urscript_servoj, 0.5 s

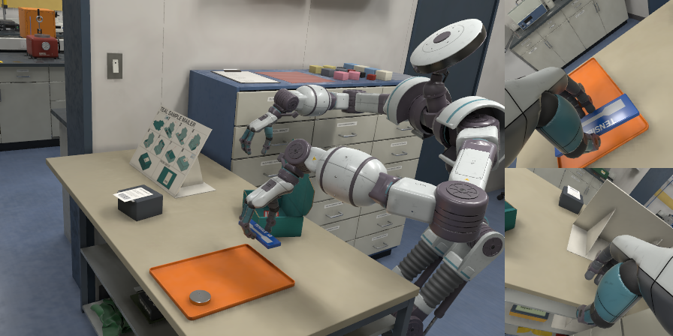R joints 49 79 -25 119 66 -56 22, 646 -409 140, 6 2 -100, 96 26 6, 50, tips 21 23 153, 30 93 155, 6 94 154. L joints 97 57 -77 112 47 -83 78, 742 282 116, -4 -3 -100, -92 -39 5, 38, tips 21 -28 153, 33 -86 154, 9 -87 154. Torso joints 461. Base. Camera 1008 1533 759, -17 -93 -33, -99 15 9
servoj([0.8497, 1.3710, -0.4334, 2.0797, 1.1559, -0.9805, 0.3881]) # right
rq_move(147) # right
set_thumb([0.021, 0.023, 0.153]) # right
set_index([0.030, 0.093, 0.155]) # right
set_middle([0.006, 0.094, 0.154]) # right
servoj([1.6996, 1.0014, -1.3388, 1.9518, 0.8277, -1.4486, 1.3581]) # left
rq_move(173) # left
set_thumb([0.021, -0.028, 0.153]) # left
set_index([0.033, -0.086, 0.154]) # left
set_middle([0.009, -0.087, 0.154]) # left
set_torso([0.461])
set_base([0.000, 0.000, 0.0000])

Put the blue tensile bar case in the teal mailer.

servoj([0.8496, 1.3721, -0.4328, 2.0802, 1.1565, -0.9794, 0.3883]) # right
set_thumb([0.022, 0.023, 0.153]) # right
set_index([0.029, 0.093, 0.155]) # right
servoj([1.7671, 0.8153, -1.3087, 1.8795, 1.0913, -1.4963, 1.1699]) # left
rq_move(204) # left
set_thumb([0.025, -0.066, 0.140]) # left
set_index([0.031, -0.068, 0.149]) # left
set_middle([0.008, -0.070, 0.148]) # left
set_base([0.000, 0.000, -0.0003])
